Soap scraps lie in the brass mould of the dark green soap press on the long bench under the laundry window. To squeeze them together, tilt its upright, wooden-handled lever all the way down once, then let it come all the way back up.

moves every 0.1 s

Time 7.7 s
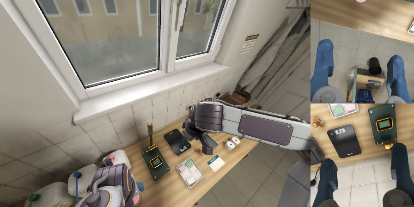C543 R536613306500600500413500450072e580547271 L478613260500600500587500550072e452540207

hold
hold
hold
hold
R499500502498502501500
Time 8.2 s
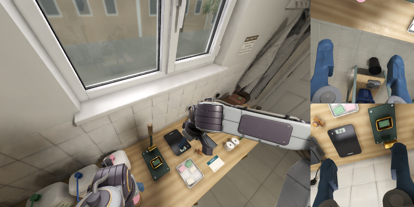C543 R536613306500600500413500450072e581547271 L478613260500600500587500550072e452540207

R497500504496505501500
R494501507492509502500
R491502509489513503500
R490502512487516504500e481503509
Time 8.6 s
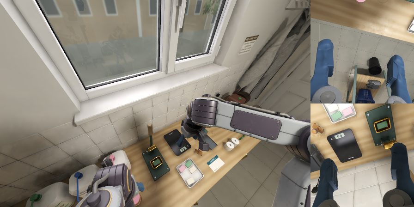C543 R535614308498600492409495459072e577548273 L478613260500600500587500550072e452540207

R489502513486518505500e481505510
R489502514486518505500
R489502514486518505500
R488502514486518505500
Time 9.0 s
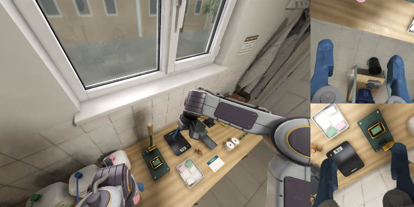C543 R531614312489597477403484481072e570551277 L478613260500600500587500550072e452540207

R488502513485518505500
R488502513485518505500
R489502514486518505500
R489501514486517505500
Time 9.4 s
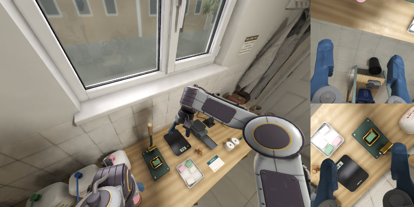C543 R527615317477590464403478505072e563556282 L478613260500600500587500550072e452540207

R488501514486518505500
R488501514486518505500
R488502515485518505500
R488502515485518505500
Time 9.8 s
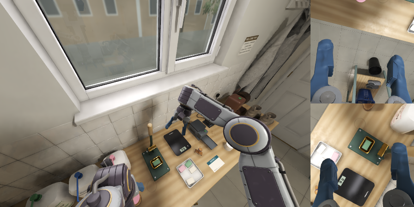C543 R523615321464582455408475529072e558562286 L478613260500600500587500550072e452540207

R488502515485518505500
R488502515486518505500
R488501515486518505500e500524511
R489501515486518506500e505523510
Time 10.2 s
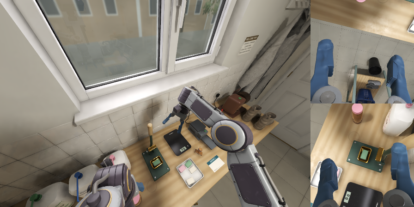C543 R518616326450571450417478552072e555571290 L478613260500600500587500550072e452540207

R489501515485518506500e508522509
R489501516485518506500e509522508
R488501517486519505500e507521507
R489501517486519505500e505520506
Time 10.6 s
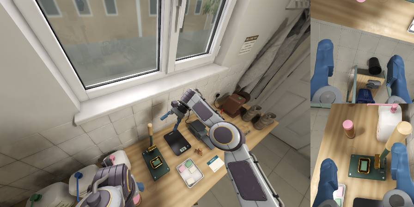C543 R514616332436559451431484571072e557579293 L478613260500600500587500550072e452540207

R488501517486519505500e504519505
R489501517485519505500
R489501517485519505500
R489501516487517505500
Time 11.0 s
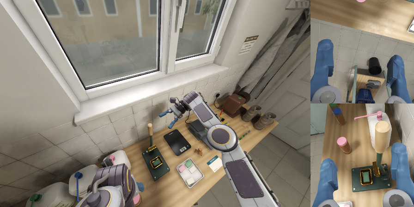C543 R511617337423547457449495586072e557585295 L478613260500600500587500550072e452540207

R490501514488515505500e496515502
R492501511491512504500e501509501
R495500508494509503500e504504501
hold
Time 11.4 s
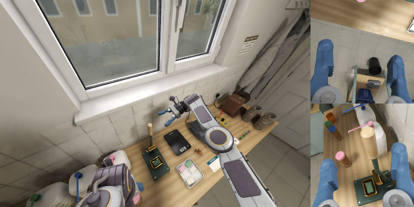C543 R508617341415539464462504592072e556589295 L478613260500600500587500550072e452540207

hold
R500500501
hold
hold
R496506499500500500496
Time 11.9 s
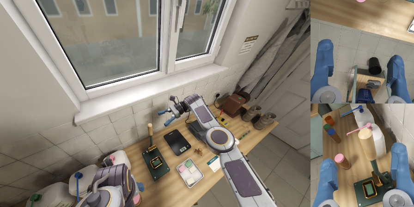C543 R507617341414538465464505593072e556589295 L478613260500600500587500550072e452540207

R490514497500500500489
R482523494
R476529492500500500483
R471532491
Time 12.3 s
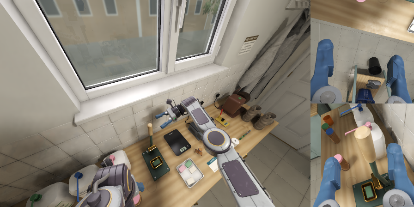C543 R502624340414538465464505593058e554593295 L478613260500600500587500550072e452540207

R469531490500500499492
R469527489
R471522489500500500497
R478515491
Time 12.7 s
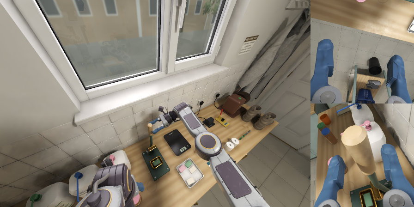C543 R492633336415538464464505593047e548598294 L478613260500600500587500550072e452540207

R485510494
R492504497
R496502499
hold
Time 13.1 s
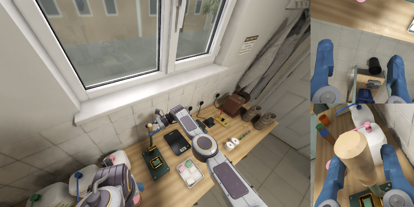C543 R488636334415538465464505593047e545599293 L478613260500600500587500550072e452540207

R500500500500501500471
R500500500
R500500500500500500500
hold
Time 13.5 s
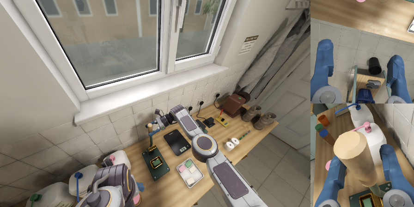C543 R488636334414538465464505593043e545599293 L478613260500600500587500550072e452540207

hold
hold
hold
hold
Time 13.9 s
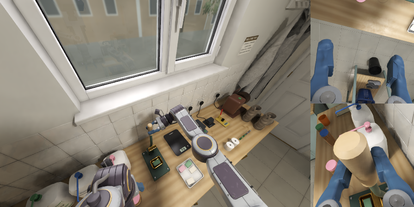C543 R488636334414538465464505593022e545599293 L478613260500600500587500550072e452540207

hold
R500500500500500500495
hold
hold
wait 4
